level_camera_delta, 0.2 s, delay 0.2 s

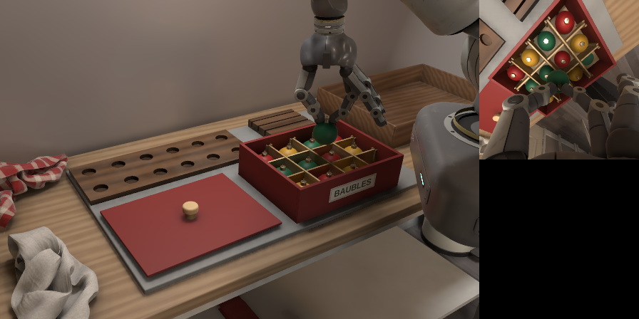R 201 443 993, 9 100 -2, 97 -10 -21, 8, tips 0 -17 176, 30 110 168, 0 15 177, -30 110 168. Base. Camera 628, 2 49 87, 100 -3 0

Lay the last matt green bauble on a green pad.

R584501506500500499492t500503499i500500500m500496498r500500500 B500500500
